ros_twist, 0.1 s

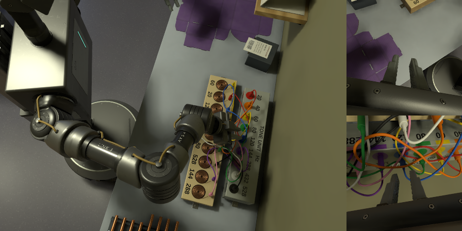R 677 -276 145, 74 -7 -67, 9 100 0, 23. L 488 291 216, 37 -49 -79, -88 -46 -13, 23. Base. Camera 402 -562 1138, 4 36 -93, 100 -9 0

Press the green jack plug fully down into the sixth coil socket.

right_twist: {linear: {x: -0.102, y: -0.009, z: 0.193}, angular: {x: 0.53, y: 0.22, z: -0.49}}
right_gripper: {position: 0.023}
left_twist: {linear: {x: 0.000, y: 0.000, z: 0.000}, angular: {x: 0.00, y: 0.00, z: 0.00}}
left_gripper: {position: 0.023}
cmd_vel: {linear: {x: 0.000, y: 0.000}, angular: {z: 0.00}}
